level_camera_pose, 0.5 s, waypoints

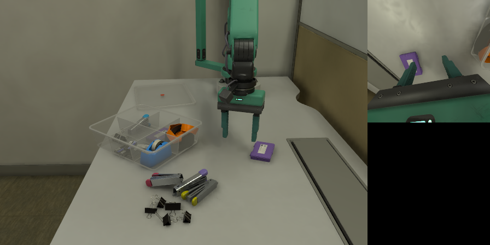R 135 400 764, 0 100 -2, -93 0 36, 66. Camera 456, -1 43 90, 100 3 0
R534600441500600498407500536066

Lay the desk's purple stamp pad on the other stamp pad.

R550597444500597474407509535065
